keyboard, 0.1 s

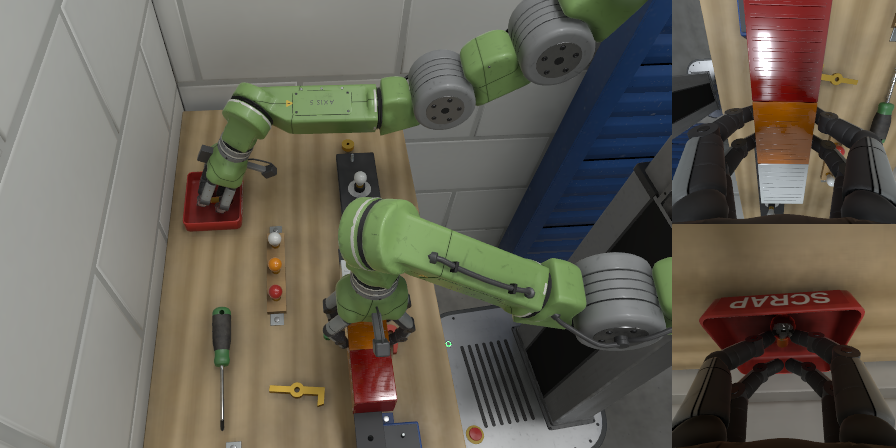R -235 854 640, -42 91 -2, 3 0 -100, 15, tips 18 -16 146, 18 15 146, -18 8 144, -18 -8 144. L 56 740 315, 0 100 -1, -100 0 -8, 52, tips 18 34 146, 18 -34 146, -18 -34 146, -18 34 146. Base. Camera 881, 1 83 56, 100 -2 0

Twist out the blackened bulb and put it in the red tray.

R> z16 thumb 0 -1 0 index 0 2 0 middle 0 3 1 ring 0 -3 1 L> x15
